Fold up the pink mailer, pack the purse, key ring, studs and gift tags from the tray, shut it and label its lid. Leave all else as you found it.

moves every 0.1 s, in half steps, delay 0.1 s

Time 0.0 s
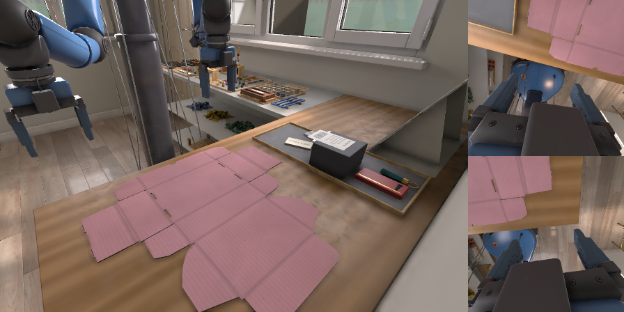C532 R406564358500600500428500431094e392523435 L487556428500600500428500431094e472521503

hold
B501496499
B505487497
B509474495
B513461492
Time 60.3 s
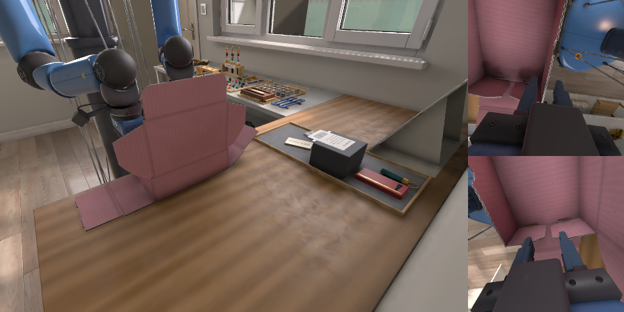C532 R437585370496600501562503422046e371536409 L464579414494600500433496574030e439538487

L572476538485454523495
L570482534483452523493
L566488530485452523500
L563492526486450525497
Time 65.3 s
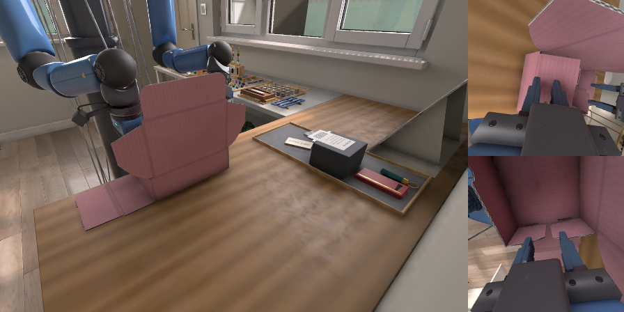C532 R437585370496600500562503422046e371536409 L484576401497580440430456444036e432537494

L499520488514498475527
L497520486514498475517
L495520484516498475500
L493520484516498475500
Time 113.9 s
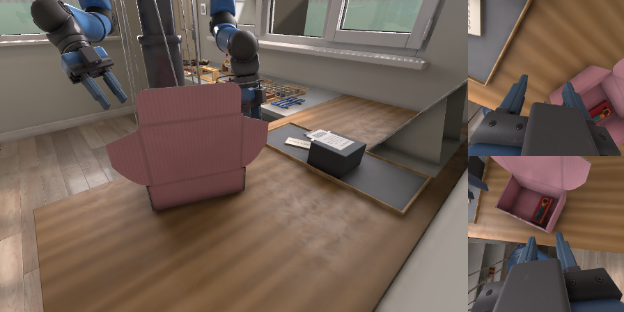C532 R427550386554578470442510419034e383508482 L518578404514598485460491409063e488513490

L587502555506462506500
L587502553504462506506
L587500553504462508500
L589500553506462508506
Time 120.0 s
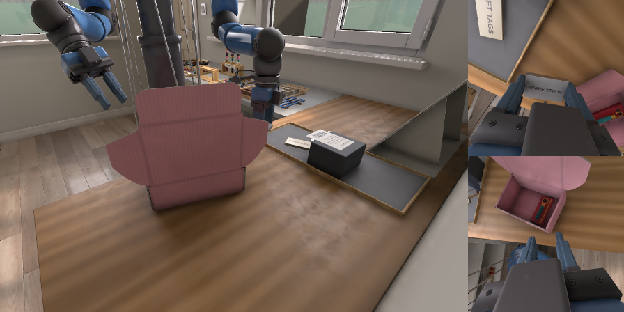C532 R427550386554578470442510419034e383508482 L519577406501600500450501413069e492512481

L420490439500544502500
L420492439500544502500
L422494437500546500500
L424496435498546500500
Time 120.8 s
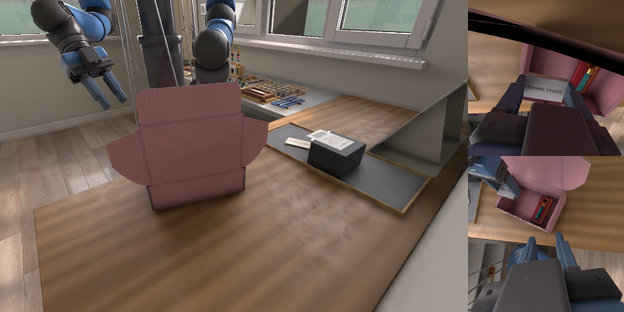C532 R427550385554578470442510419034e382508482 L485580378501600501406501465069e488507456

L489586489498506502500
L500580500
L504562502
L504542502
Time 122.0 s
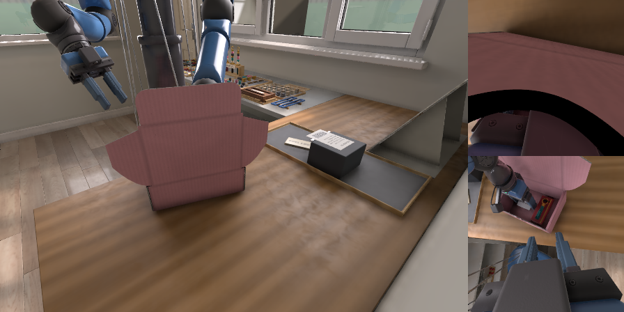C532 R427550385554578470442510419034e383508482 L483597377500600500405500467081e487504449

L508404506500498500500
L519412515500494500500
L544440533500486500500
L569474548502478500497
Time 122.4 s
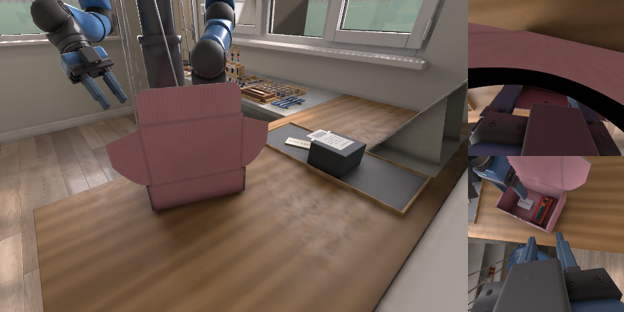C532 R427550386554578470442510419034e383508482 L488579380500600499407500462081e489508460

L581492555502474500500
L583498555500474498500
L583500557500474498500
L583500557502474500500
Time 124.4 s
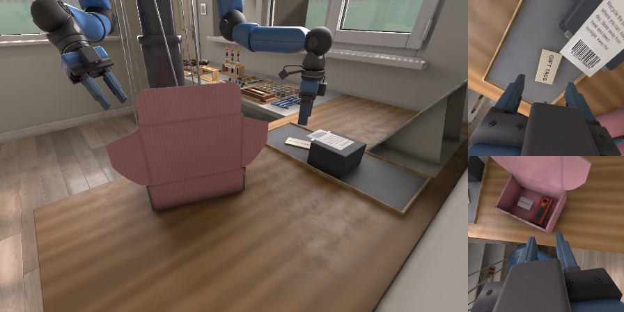C532 R427550385554578470442510419034e383508482 L558578428500600500460500409072e498512480

hold
L498524500500504500500
L496550498500508500500
L496560496500510500500
L498560496500510500500
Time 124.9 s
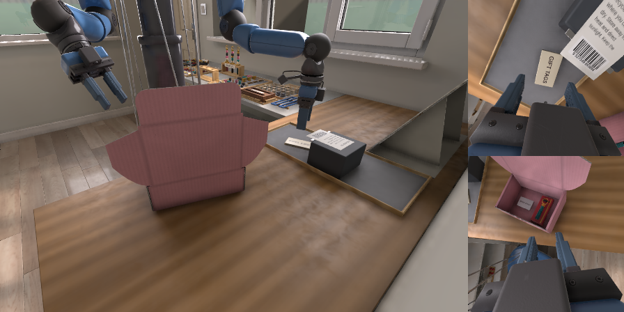C532 R427550386554578470442510419034e383508482 L557585427500600500456500410072e499512479

L498558498
L498556498500504498500
L498542500
L500526500
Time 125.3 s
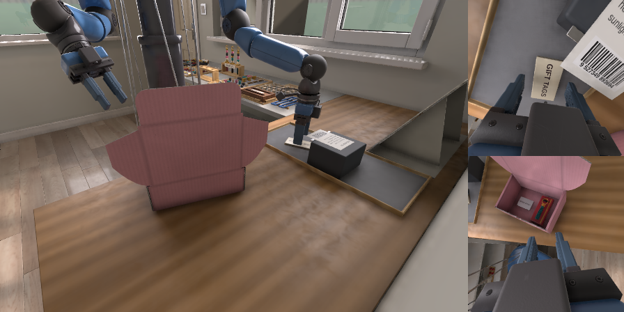C532 R427550385554578470442510419034e383508482 L557597427500600501452501412072e501511477

L502510500498500500500
L500502502
hold
L500500500500500500473
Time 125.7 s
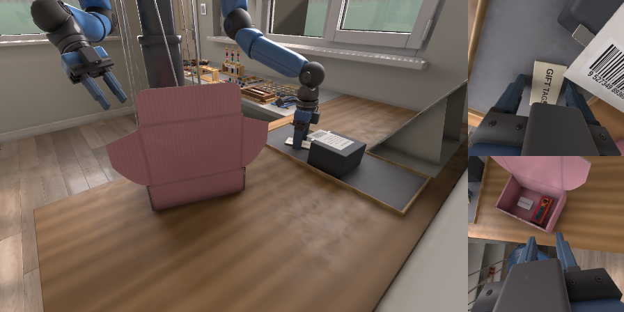C532 R427550385554578470442510419034e383508482 L557601427500600500452500412072e502511476

hold
hold
hold
hold
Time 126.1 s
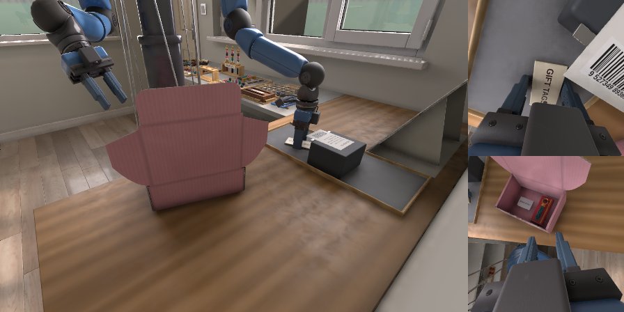C532 R427550385554578470442510419034e383508482 L557601427500600500452500412049e502511476

hold
hold
L500498500500500500494
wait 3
L500488500500500500505
L496474498
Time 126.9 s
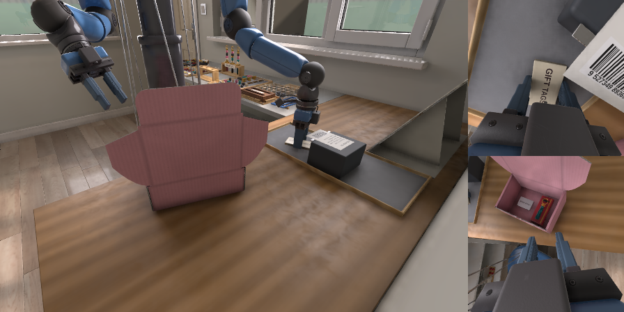C532 R427550385554578470442510419034e383508482 L557600427500600500452500412049e502511476

L481450487500506500500
L462434474500512500500
L436444460500518500500
L419462447500522500500
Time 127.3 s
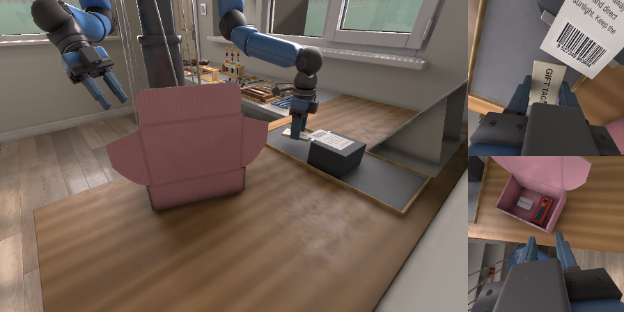C532 R427550386554578470442510419034e383508482 L549588421501600500445500417049e496512480

L413472443500524502500
L413476441500524502500
L411478441500526502500
L411480441500526502500
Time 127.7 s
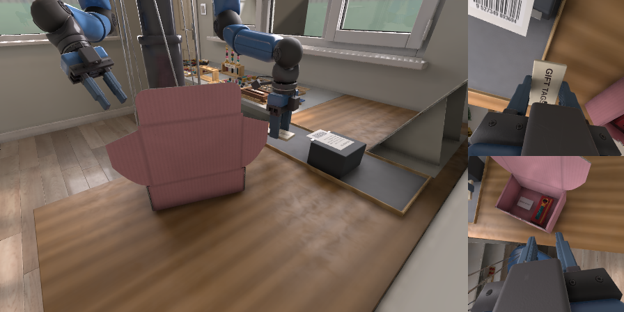C532 R427550385554578470442510419034e383508482 L530582408501600500430501429049e494512479

L411482441500526502500
L410482438500524500500
L410484438500524500500
L411486441500526502500
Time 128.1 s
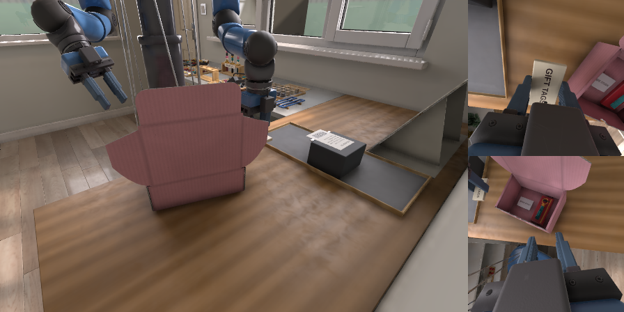C532 R427550386554578470442510419034e383508482 L513579397501600500419501441049e493512475

L412486439500526502500
L410490438500526502500
L411500441500524502500
L421516447500522500500
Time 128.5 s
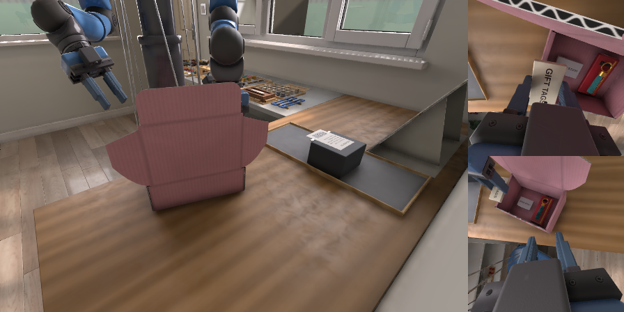C532 R427550385554578470442510419034e383508482 L490577382500600501408501460049e489509461

L448552465498516500500
L477584485
L494582496
L502562500
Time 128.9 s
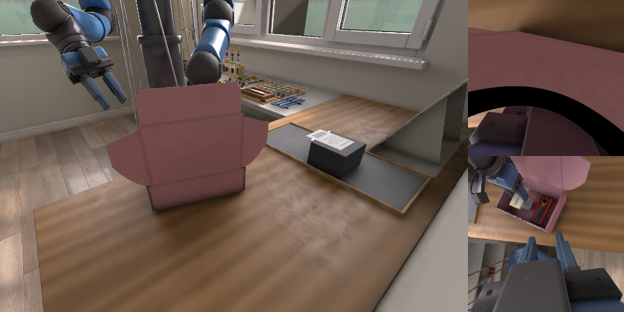C532 R427550385554578470442510419034e382508482 L483591377501600500406501467049e487505451

L502542500
L502526502500500500512
L500510500
hold
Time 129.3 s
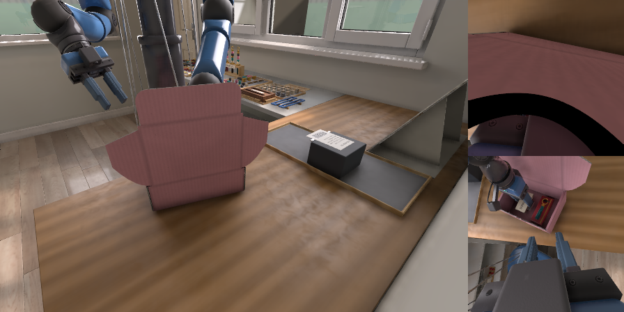C532 R427550385554578470442510419034e383508482 L483598377500600500406500467049e487503448

hold
L502500502
hold
hold
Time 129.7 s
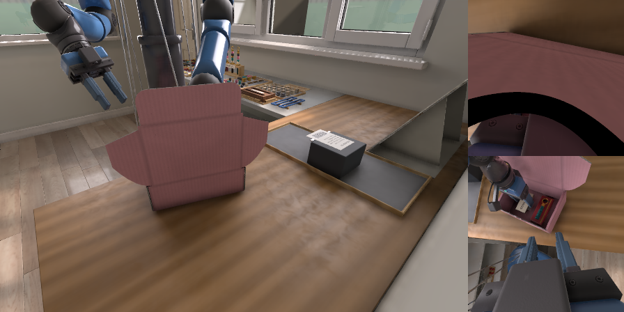C532 R427550386554578470442510419034e383508482 L483598377500600500406500467061e487504448

hold
R518490461496476494500 L498454500
R537482422495450490500 L498410498
R542482406493440488500 L500394496
R540488408493440488500 L498394492500500500494
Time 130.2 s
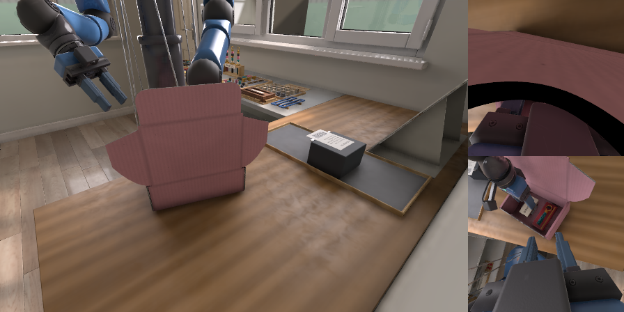C532 R432548375564575482463509407034e386512460 L483585377500600499406500467061e487506455

R538494408493440488500 L497394486498500500500
R535500412493442488500 L495398484496500498488
R535506422493448490500 L493404482496500498500
R534512432493452490500 L493412480496500498500
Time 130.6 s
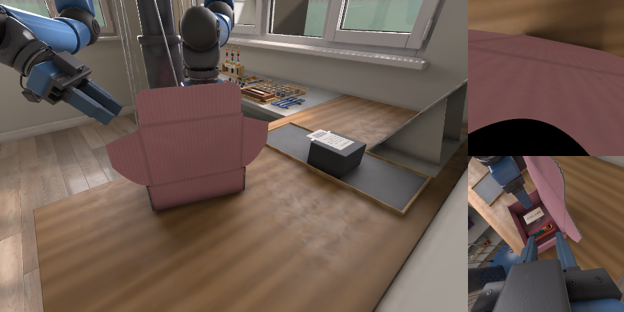C532 R439547357573568507504506400034e389510433 L483565374501600497406500467058e487507456

R545526455494462492500 L493412476494500498493
R563548486496478496500 L492406471494500498500
R564556508498492500500 L490400465492500498490
R549546515 L488400461488500497500
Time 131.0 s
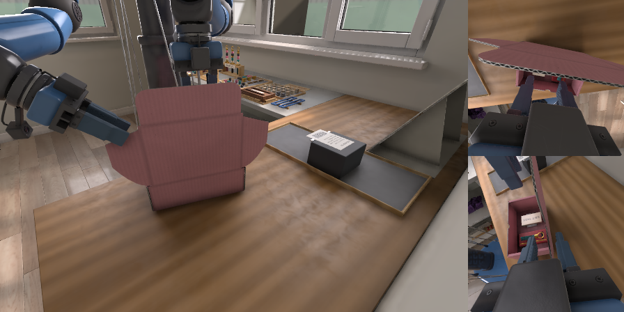C532 R452555347573564526533501406034e396501409 L481542368503600492406500467035e485503448

R533532514 L485418447484500495479
R519520509 L478446427480500493500
R510510505500500500500 L477490420482500493482
L480540433486500495500
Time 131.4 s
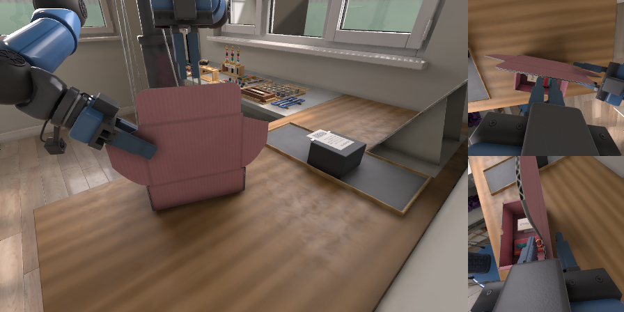C532 R459561350572564526533501406034e398500409 L477527354507598480406500467004e482498439

R500502500500500500466 L487554455490500495500
L495530484494502498500
L500506500
hold
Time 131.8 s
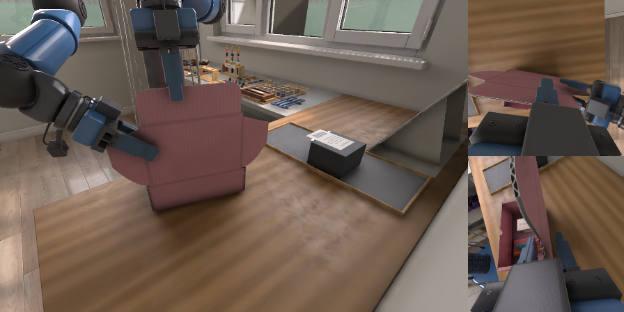C532 R459562349572564526533501406034e398500409 L474535346510596474405501468000e481497438

R500498502
L500500500
hold
hold
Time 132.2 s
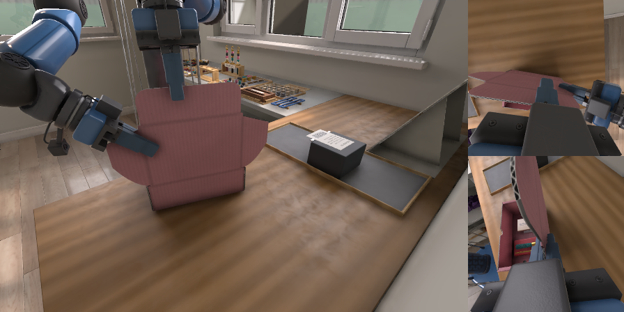C532 R459561350572564526533501406007e398500409 L475535346509596474405500468000e481498438

hold
hold
L493500524498500500500
L483500547496500500500
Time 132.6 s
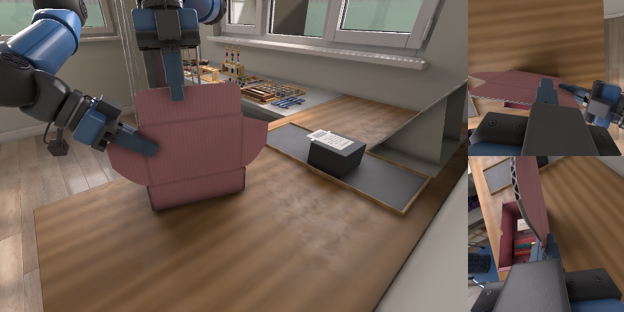C532 R459561350572564526533501406007e398500409 L474535348509596473405500468000e481499440

L481502555496500498500
L481504555496500498500
L481514551496500500500
L483528547496500500500
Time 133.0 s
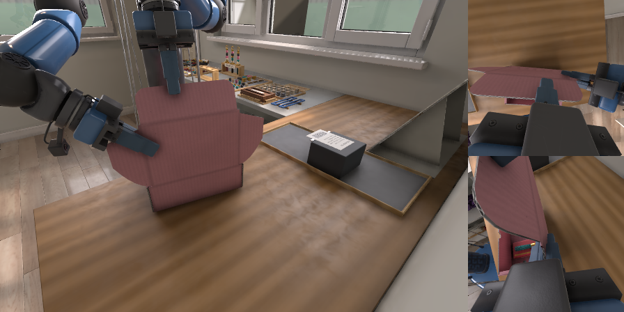C532 R459561350572564526534500406007e398501409 L470536359510595469405500467000e481505452

L488544539496500498500
L490554527496500498500
L495558516496500498500
L498560504496500498500
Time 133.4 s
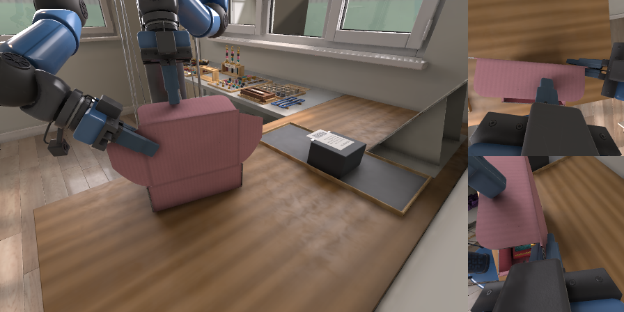C532 R459561350572564526534500406007e398501409 L468546365512593465405500467000e482508461

L505560490496500498500
L507554482494500498500
L505534486
L502520502
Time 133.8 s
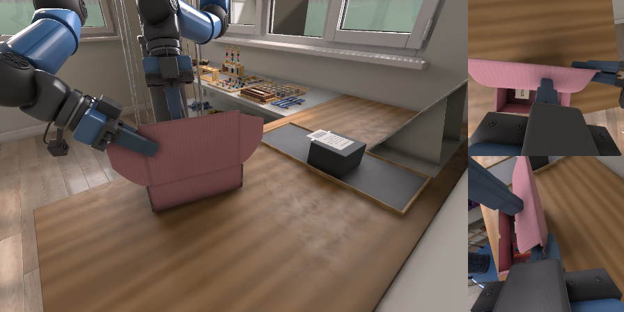C532 R459561350572564526533500406007e398500408 L469554363514591460406501467000e482509462

L510512539502504502500
L521504577502510502510
L541494583500526504508
R500500502500500500528 L556494573496544504511
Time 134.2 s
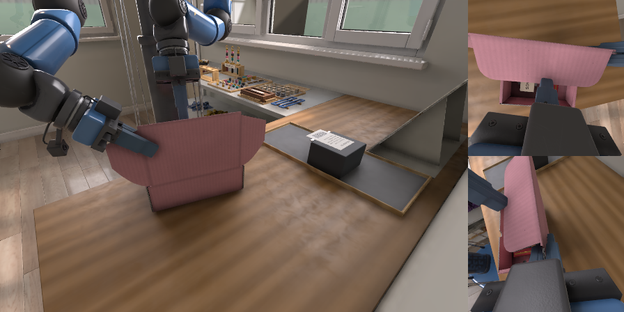C532 R459561349572564526533501406007e398500409 L473554375509591459403499477000e486512477

L565496556494554504500
L566496538494556504507
L565496524492558504500
L563496514492558504514
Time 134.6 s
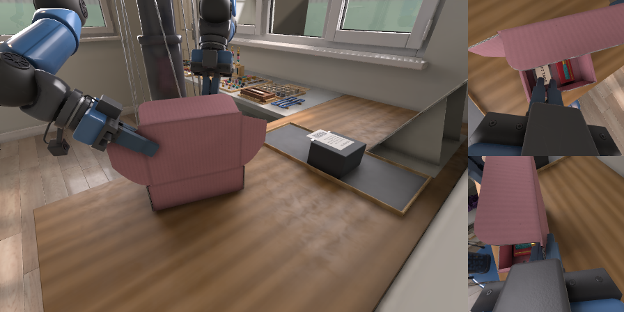C532 R459561350572564526533501406014e398500408 L486553385490589455401496514015e489513489

L562496504492558504500
R498498500500500502500 L562494496492558504506
R480498493497500510500 L565496490494558502500
R463496488493500516500 L565496482494558502506
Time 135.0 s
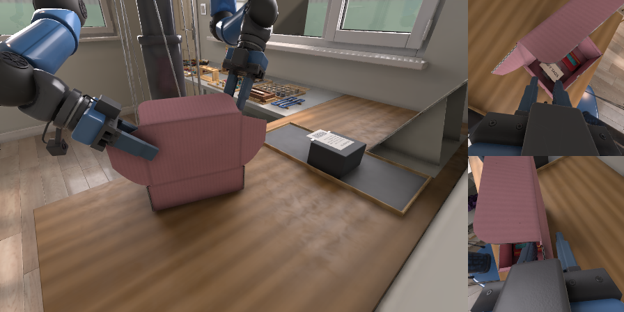C532 R457561349570567526533501406035e398501409 L502552385465585460420495560028e492512481

R455496485493500520500 L564496470492560504500
R453496485493500520500 L565496460492558504506
R453496483493500520500 L563496448492556502500
R457496485493500520500 L560494441494554502500
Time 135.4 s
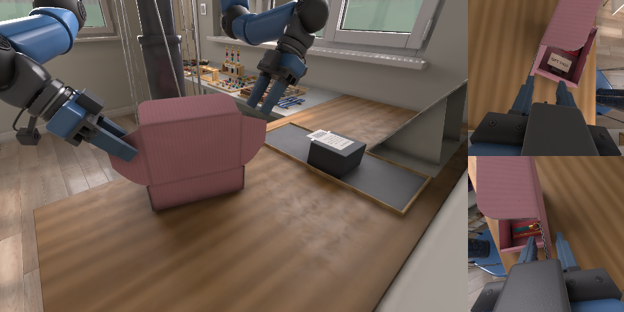C532 R447560345559578521533501406035e396502410 L516551376448582474454498589040e506507460

R474496492 L536496462496532502500
R490498497500500504500 L511498489498510500500
R498498502
L498498504
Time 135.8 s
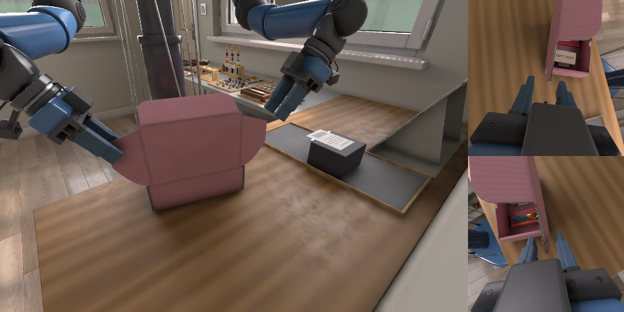C532 R443560344555581520533501406035e396502410 L521550371444581481468499595040e512501450

hold
hold
R502502500500500500497 L486518499500498500495
L474536498500496500489
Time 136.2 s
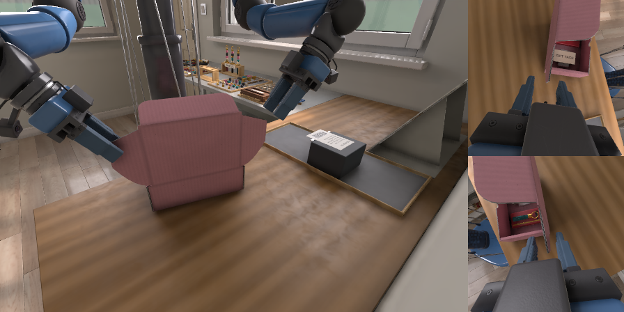C532 R443560345555581520533501406035e396502411 L520552371444581481467500594040e511502451

R500500502498500498500 L468542500500496500500
R498498504498500498495 L470538502498496500500
L482522503
L494506502
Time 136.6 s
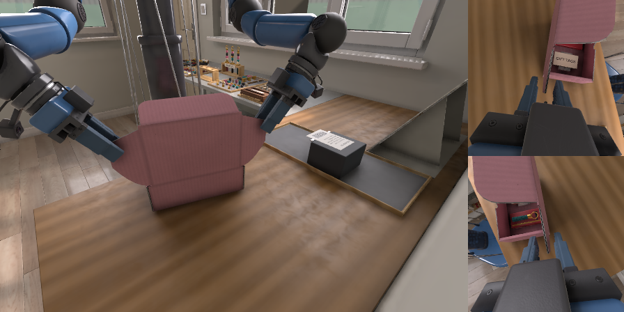C532 R443560345556581519533500405030e395502411 L514560371445581479464500593029e508504453

hold
R502500500500500500470 L500500500500500500471
hold
R500500500
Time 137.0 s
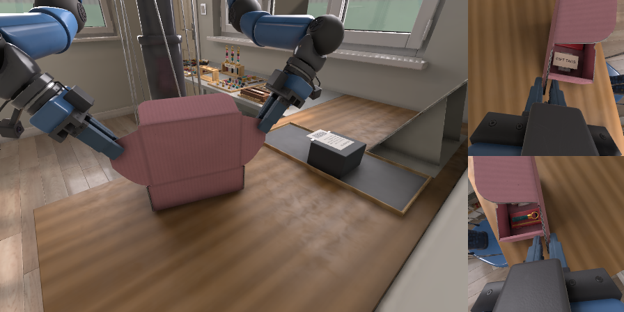C532 R443560345556581519533500405009e395502412 L514560371445581479464500593008e508504454

hold
hold
hold
R498500506500512500500 L498498506500486500500
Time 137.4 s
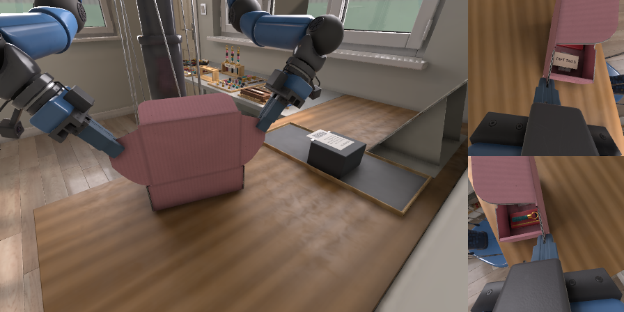C532 R443560345556581519533500406002e395502411 L514560371445581479464501593002e508504454

R497500510500524500500 L495498512500470500500
R497500514500532502500 L493498516500464500500
R497500516500536500500 L491498513500464500500
R497500516500536500500 L491498511500464500500
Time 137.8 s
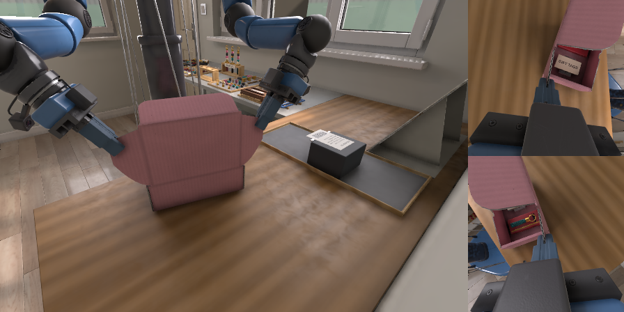C532 R443560347559581506511500401002e393507422 L512560374452581466442501582002e502508464

R499498514500536502500 L491500511502464500500
R501500514500536502500 L489500509502464500500
R501500514500536500500 L489500509500464500500
R503500514500536500500 L489500509500464500500
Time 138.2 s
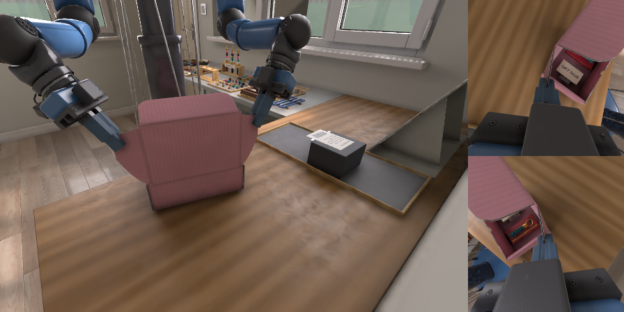C532 R443560350558581490483500401002e391511434 L510560376463581454422500563002e496511475

R503500514500536502500 L487500509500464500500
R505500514500534500500 L488498507502464500500
R505500514500534500500 L486500507502464500500
R507502514498536500500 L486502507498464500500
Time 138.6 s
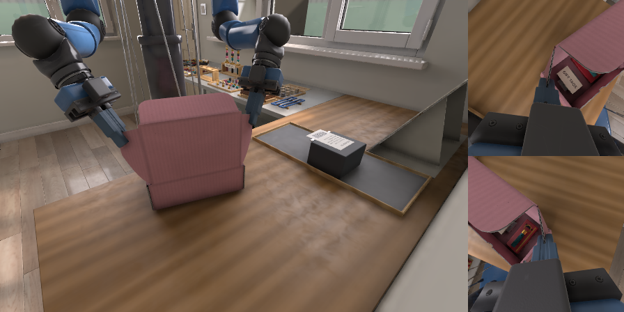C532 R444560354553581475457500410002e389512445 L507560378477581446408500538002e491512484

R507502516496536500500 L486502507496466498500
R505504518496534498500 L483502509494466498500
R507504518494532496500 L483504509494466498500
R507506518494534496500 L483504509492466500500
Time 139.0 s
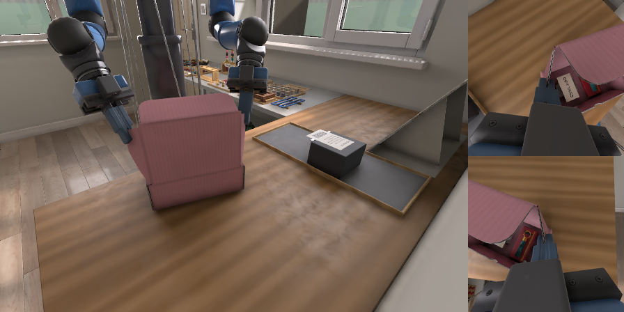C532 R445560357545578458434498425002e386513455 L504560379495578438401503512002e488512493

R507506516494534496500 L483504509492468500500
R509506517494534496500 L484504507492468500500
R509506515494534494500 L484506505492466500500
R509508515494532494500 L484506503492466502500
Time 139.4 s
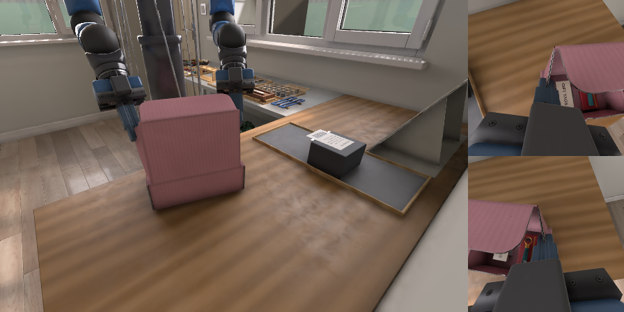C532 R447561360536574444418497443002e383512460 L501561381510574434401503489002e488512499

R509508515494532492500 L484506503492468502500
R509510515491530489500 L486508505488470501500
R505514516487524489500 L485512509482474499500
R501518520479518487500 L487516515476482495500
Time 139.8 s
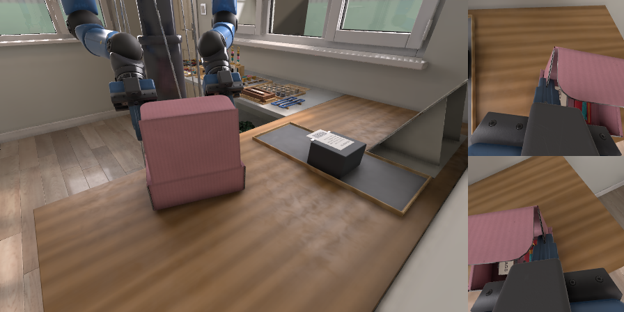C532 R448562363526567431407499464002e379512461 L498562382526567431406500465002e490512501

R497522522475512486500 L489520519472490492500
R493524522471504486500 L491522519471496490500
R491526519471500488500 L493522520471498488500
R491528515473500488500 L495522516473500488500
